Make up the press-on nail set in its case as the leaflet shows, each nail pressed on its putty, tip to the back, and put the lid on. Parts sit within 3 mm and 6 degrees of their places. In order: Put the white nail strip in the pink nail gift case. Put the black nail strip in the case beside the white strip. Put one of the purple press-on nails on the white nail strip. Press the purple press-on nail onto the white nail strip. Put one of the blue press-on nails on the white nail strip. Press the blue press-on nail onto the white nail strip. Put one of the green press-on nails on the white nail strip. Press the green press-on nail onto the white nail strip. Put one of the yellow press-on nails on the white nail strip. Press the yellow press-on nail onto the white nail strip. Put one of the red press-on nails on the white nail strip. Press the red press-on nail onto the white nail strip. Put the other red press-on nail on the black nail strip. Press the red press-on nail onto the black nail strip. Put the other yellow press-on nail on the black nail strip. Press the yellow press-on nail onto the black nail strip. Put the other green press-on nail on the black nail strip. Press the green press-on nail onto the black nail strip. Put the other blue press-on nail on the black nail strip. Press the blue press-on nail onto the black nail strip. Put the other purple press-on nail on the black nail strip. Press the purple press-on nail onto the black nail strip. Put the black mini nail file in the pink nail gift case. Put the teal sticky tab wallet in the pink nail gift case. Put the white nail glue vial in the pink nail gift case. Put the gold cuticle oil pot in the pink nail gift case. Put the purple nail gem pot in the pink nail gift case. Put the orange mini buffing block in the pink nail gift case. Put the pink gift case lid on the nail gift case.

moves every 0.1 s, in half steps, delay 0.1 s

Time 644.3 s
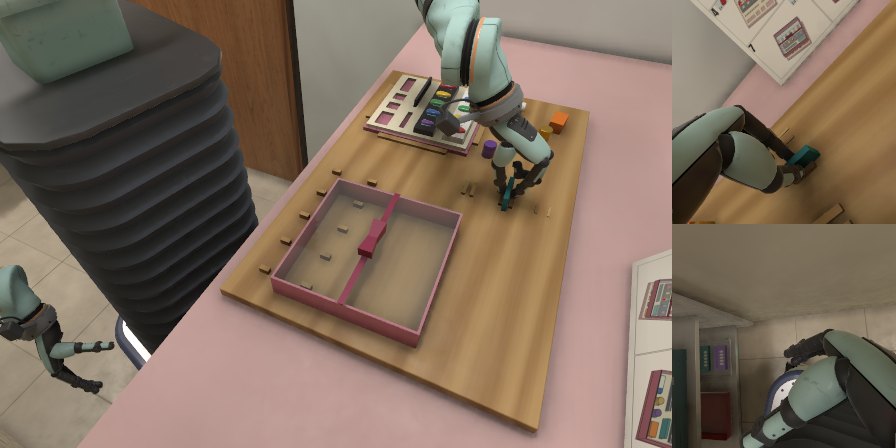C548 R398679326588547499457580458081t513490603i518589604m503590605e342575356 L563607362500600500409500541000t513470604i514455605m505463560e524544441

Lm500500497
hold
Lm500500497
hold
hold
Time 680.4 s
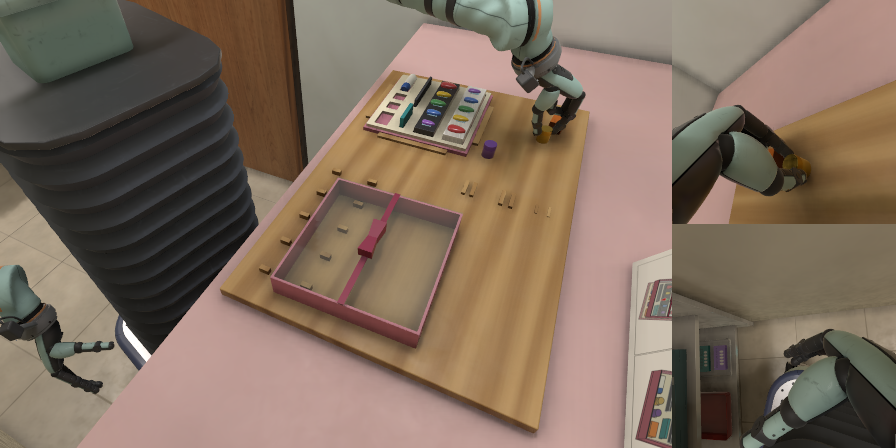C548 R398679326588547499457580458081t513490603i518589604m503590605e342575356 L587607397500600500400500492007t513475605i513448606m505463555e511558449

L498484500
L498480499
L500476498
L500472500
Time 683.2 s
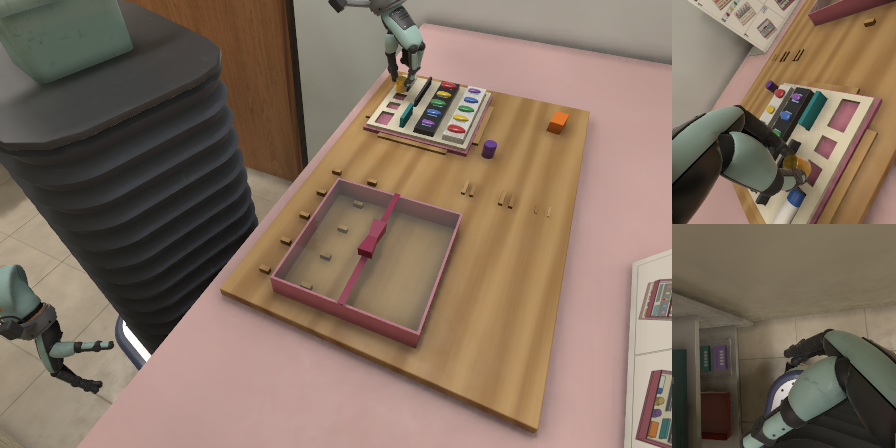C548 R398679326588547499457580458081t513490603i518589604m503590605e342575356 L529601427500600500429500570007t513475605i513448606m505463553e477532502

hold
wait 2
L501498498
L501498496
hold
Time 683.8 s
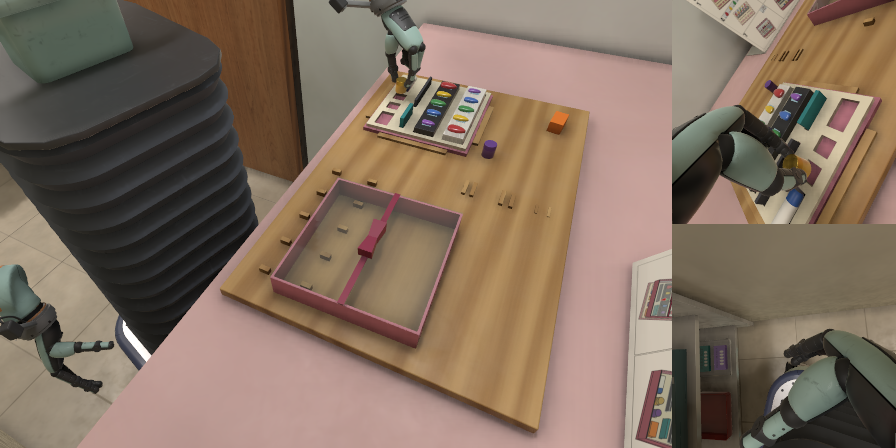C548 R398679326588547499457580458081t513490603i518589604m503590605e342575356 L530601427500600500429500570007t513475605i513448606m505463553e477533502

L500496498
hold
hold
L500500498
L500504500
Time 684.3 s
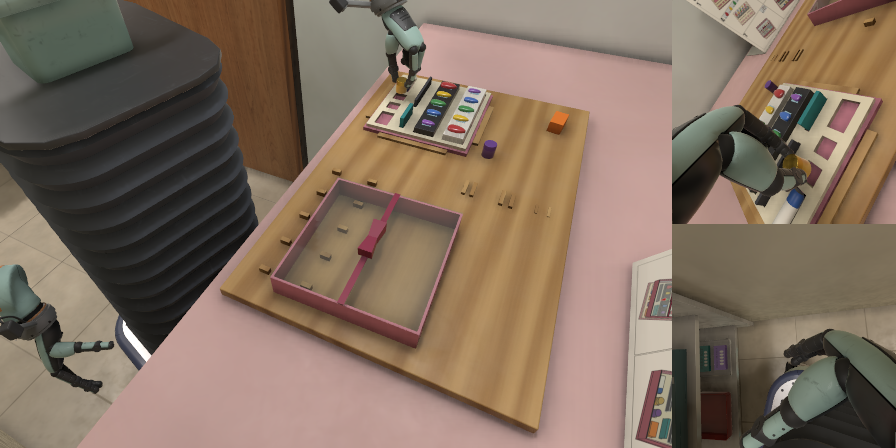C548 R398679326588547499457580458081t513490603i518589604m503590605e342575356 L530601427500600500429500570007t513475605i513448606m505463553e477533502

L500508500
L500510500500500498500
L500508498
L500508498
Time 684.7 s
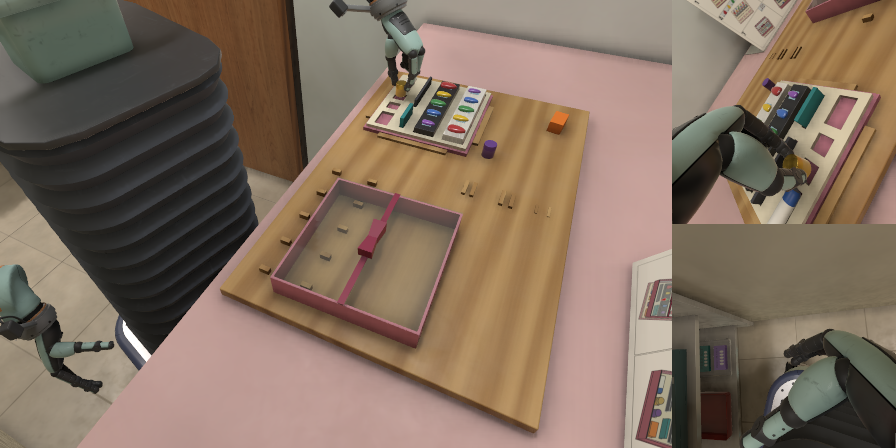C548 R398679326588547499457580458081t513490603i518589604m503590605e342575356 L530603427501600500429500570007t513475605i513448606m505463553e476535502

L500508498
L501508498
L501504498
hold
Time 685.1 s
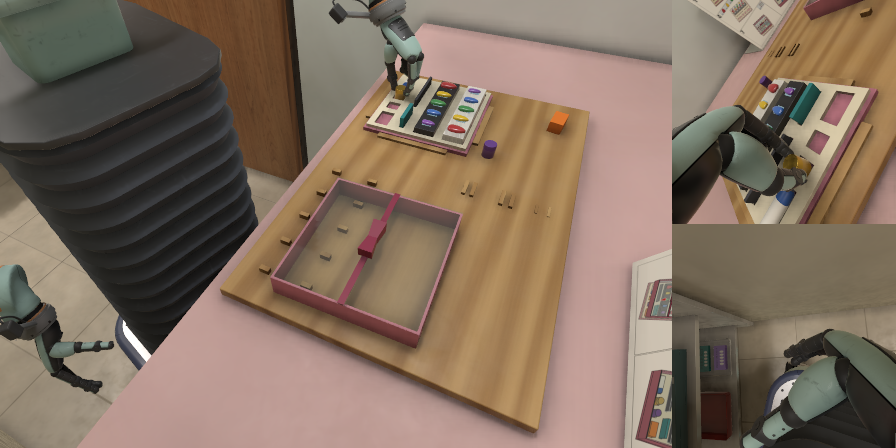C548 R398679326588547499457580458081t513490603i518589604m503590605e342575356 L530605427501600500429501570007t513475605i513448606m505463553e476536501

hold
Lt500494498i501505498m500499500
Lt500499500i500501500m500499500
Lt500501500i500499500m500501500
Lt500501500i500499500m500501500
Lt500502500i500498500
Lt500502500i500497500
Lt500506500i500494500m500500502
L500498498t500504500m500500506
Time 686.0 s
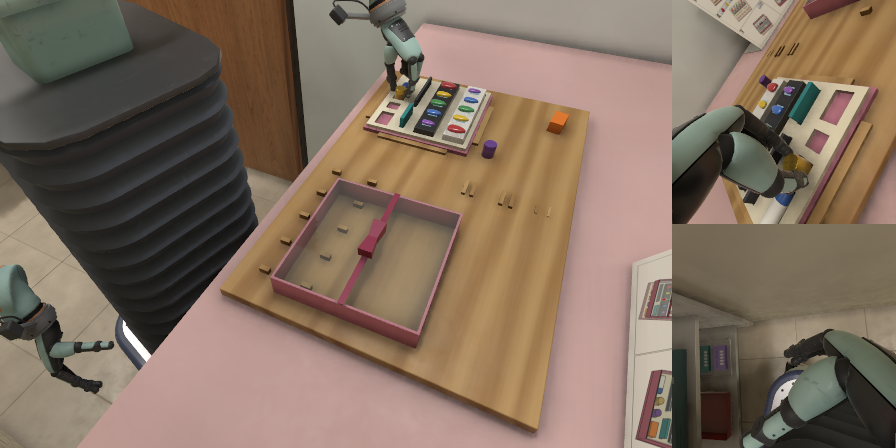C548 R398679326588547499457580458081t513490603i518589604m503590605e342575356 L530605427501600500429500570012t513478605i513444606m505464553e476536501

Lm500500507
Lt500500499
Lm500500502
Lm500500502
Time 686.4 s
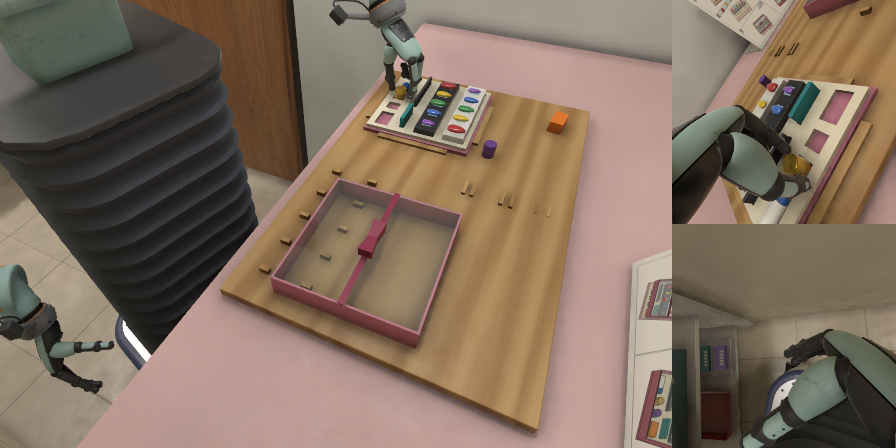C548 R398679326588547499457580458081t513490603i518589604m503590605e342575356 L530605427501600500429500570017t513481604i513440606m505464561e476536501

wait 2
L500496498
L500492498m500500501
L500488498
L500482498
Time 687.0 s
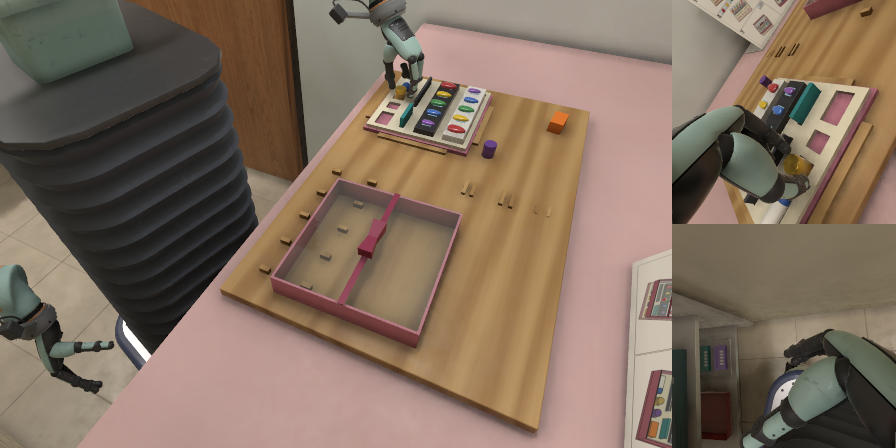C548 R398679326588547499457580458081t513490603i518589604m503590605e342575356 L530604427501600500429500570017t513481604i513440606m505464562e476535502

L500476498
L500472498
L500472498
L500478498
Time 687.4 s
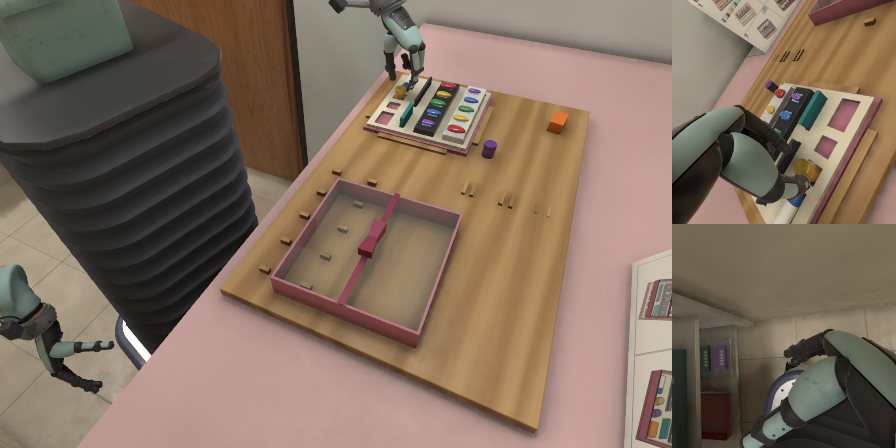C548 R398679326588547499457580458081t513490603i518589604m503590605e342575356 L530598427501600500429501570017t513481604i513440606m505464562e477531503

L500484498
hold
hold
hold
L514498482500496500500t500502500i500499499
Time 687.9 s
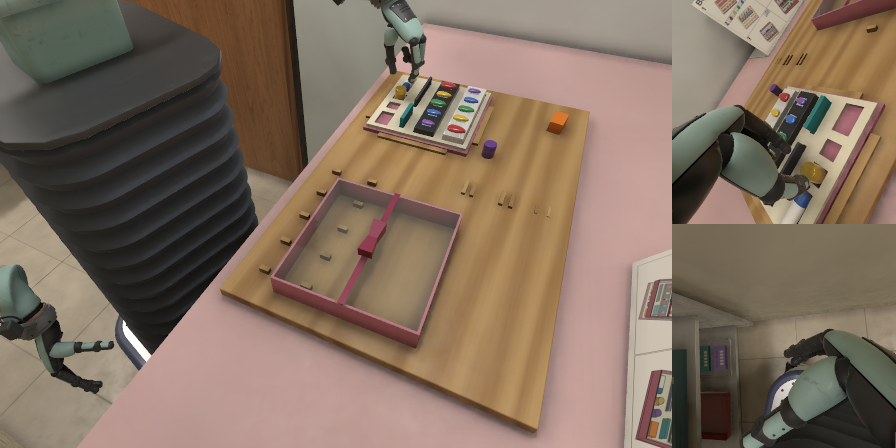C548 R398679326588547499457580458081t513490603i518589604m503590605e342575356 L529597427501600500429500570017t513481604i513440606m505464562e477530503

L530498462500492500500
L547496444500486502500i500499500
L556496430500482502500
L562496422500482500500
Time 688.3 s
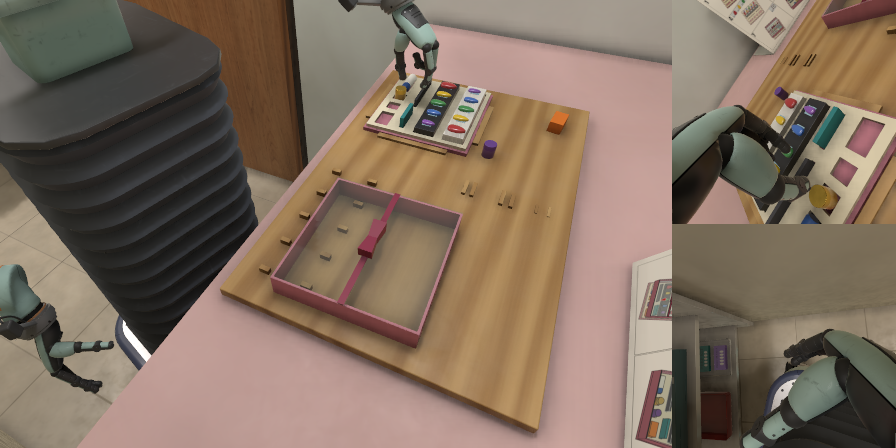C548 R398679326588547499457580458081t513490603i518589604m503590605e342575357 L537597418500600500423500564019t513483604i513439605m505464562e487540495

L565496419500480498500e556566421
L565496417500480500500e554562414
L563496418500480500500
L557498425500482498500
